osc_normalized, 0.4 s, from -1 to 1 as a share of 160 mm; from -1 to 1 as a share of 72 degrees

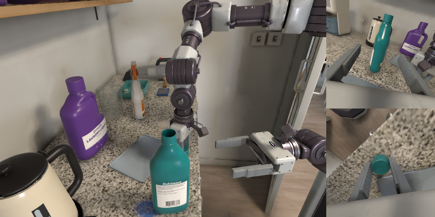R 418 -412 929, -1 0 -100, 94 35 -1, 38. L 461 -210 1071, 87 -50 -1, -50 -87 0, 91. Camera 806 1 1426, -52 -70 -49, -79 61 -4

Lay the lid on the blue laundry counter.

[0.003, -0.003, -0.042, 0.000, 0.000, 0.000, 0.99, 0.000, -0.003, 0.001, 0.000, 0.000, 0.000, -0.75]
